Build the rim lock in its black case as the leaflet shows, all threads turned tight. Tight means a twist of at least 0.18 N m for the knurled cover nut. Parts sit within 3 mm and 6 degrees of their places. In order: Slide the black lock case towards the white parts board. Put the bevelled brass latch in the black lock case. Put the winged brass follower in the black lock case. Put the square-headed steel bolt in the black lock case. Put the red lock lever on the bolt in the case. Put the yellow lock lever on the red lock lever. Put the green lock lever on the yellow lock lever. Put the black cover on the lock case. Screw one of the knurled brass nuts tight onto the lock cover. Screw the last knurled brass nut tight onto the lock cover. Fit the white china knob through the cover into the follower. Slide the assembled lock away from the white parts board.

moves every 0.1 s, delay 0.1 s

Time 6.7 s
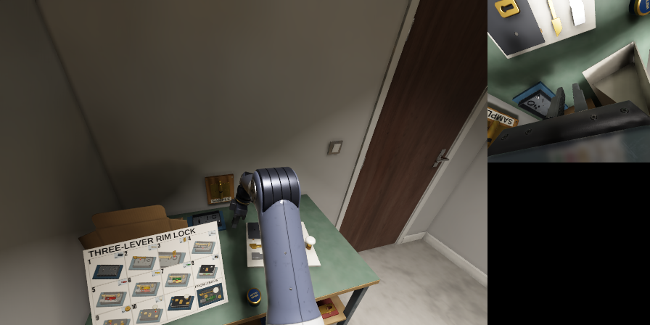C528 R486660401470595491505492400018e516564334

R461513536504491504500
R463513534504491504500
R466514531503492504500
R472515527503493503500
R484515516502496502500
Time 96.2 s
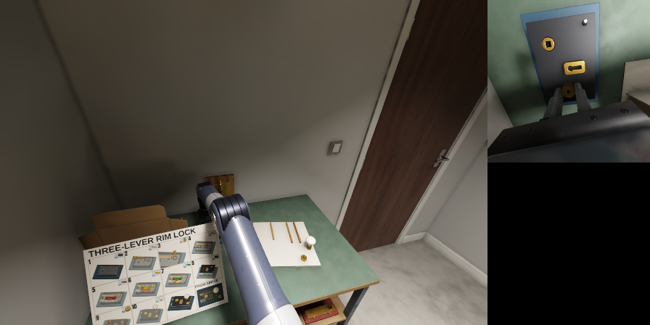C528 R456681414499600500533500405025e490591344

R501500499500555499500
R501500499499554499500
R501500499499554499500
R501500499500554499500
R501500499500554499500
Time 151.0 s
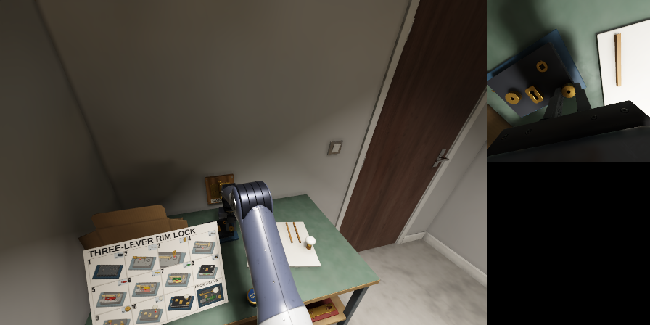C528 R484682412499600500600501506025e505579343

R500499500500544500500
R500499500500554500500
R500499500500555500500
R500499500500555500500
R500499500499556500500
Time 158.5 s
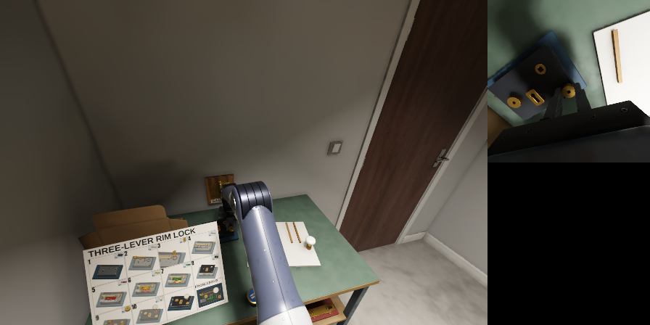C528 R484682412499600500600501491025e505580343

R500499499500554500500
R500499499500555500500
R500499499500554500500
R500499499500555500500
R500499499499556500500
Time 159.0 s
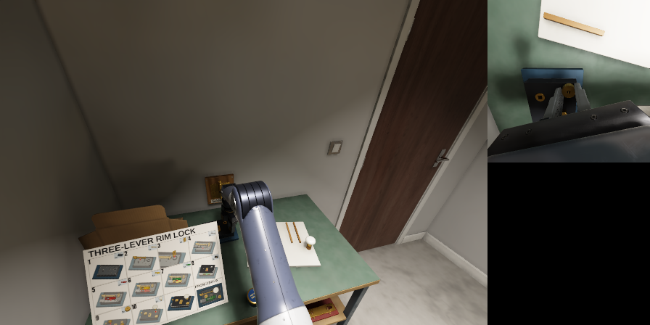C528 R484682412499600501545501411025e505579343

R500499499499556500500
R500499499499555500500
R500499499499555500500
R500499499499555500500
R500499499499555500500
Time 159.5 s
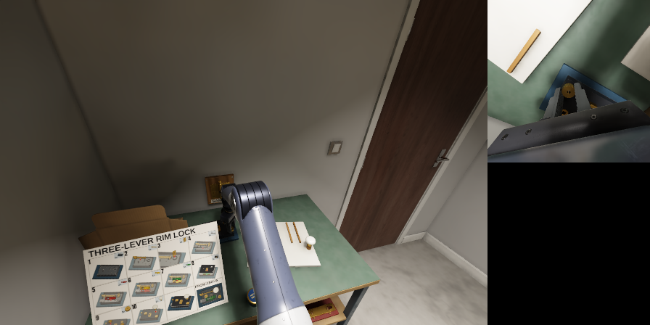C528 R484682412500600501444500417025e505579343

R500499499500555500500
R500499499500555500500
R500499499500555500500
R500499499500554500500
R500499499500555500500
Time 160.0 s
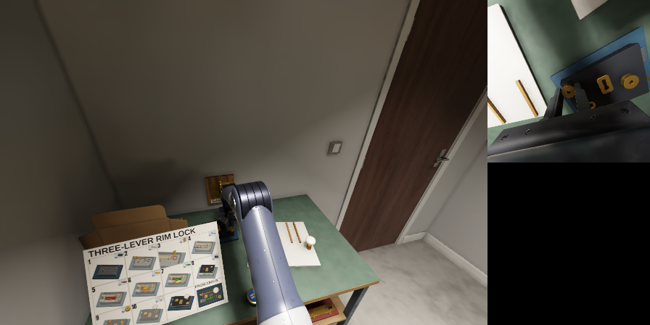C528 R484682412500600501400500506025e504579343

R500499499500555500500
R500499499499555500500
R500499499499556500500
R500499499500555500500
R500499499500555500500
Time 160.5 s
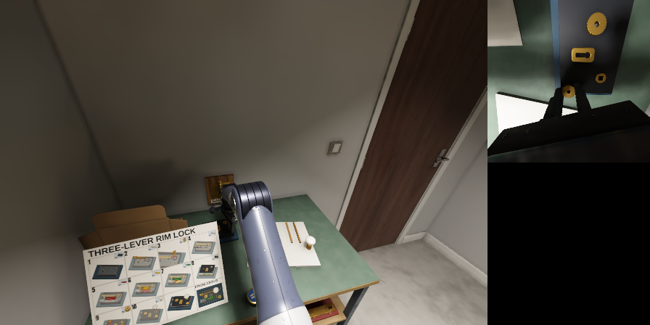C528 R484682412499600500456499590025e505580343

R500499499500555500500
R500499499499556500500
R500499499499555500500
R500499499499555500500
R500499499500555500500
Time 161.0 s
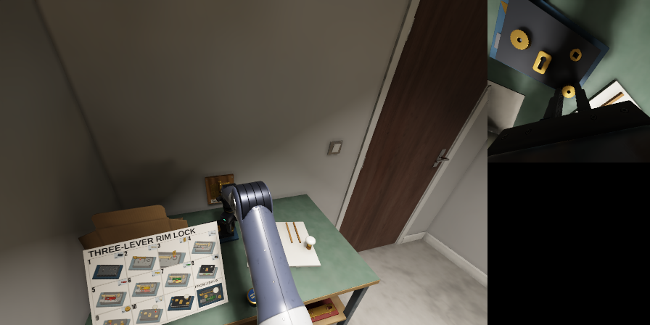C528 R484682412499600501555500583025e505580343

R500499499500542500500
R500499499500521500500
hold
hold
R500499499500499500510
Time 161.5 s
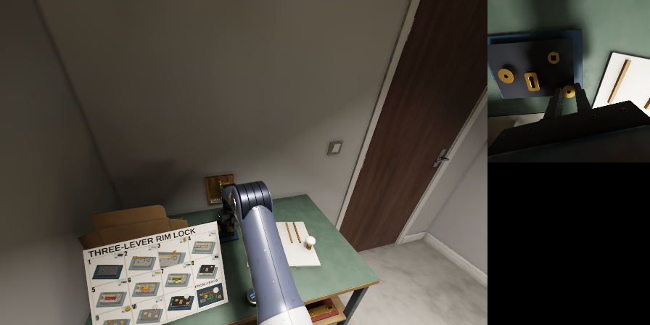C528 R484682412499600501588501547025e505579343

R500499499500499500507
hold
hold
R501500499500496500500
R501500499500478500500
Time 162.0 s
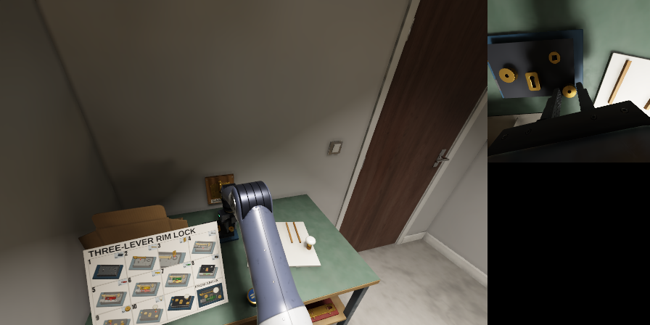C528 R483682412499600501588501548032e505579343

R501499499500459500500
R501499500500451500500
R501499500500448500500
R501499499500448501500
R500499499500448501500
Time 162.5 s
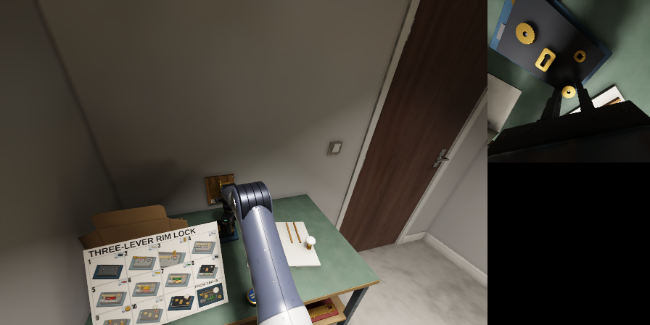C528 R484682412499600500526500597032e505580343

R501499499501449500500
R500499499501449500500
R500499499500448501500
R501499499500448500500
R501499500500449500500
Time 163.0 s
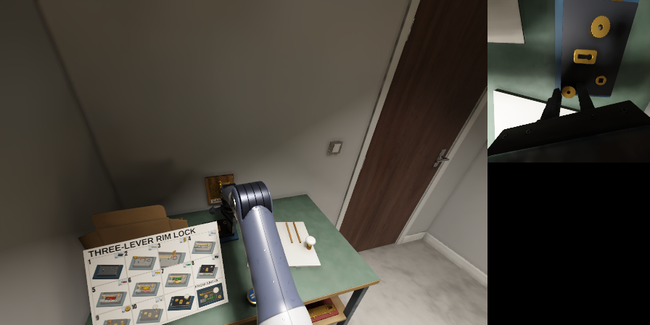C528 R484682412499600500434499575032e505580343

R500499500500448500500
R501500499500448501500
R501499499501448501500
R501499499501449500500
R500499499500448500500
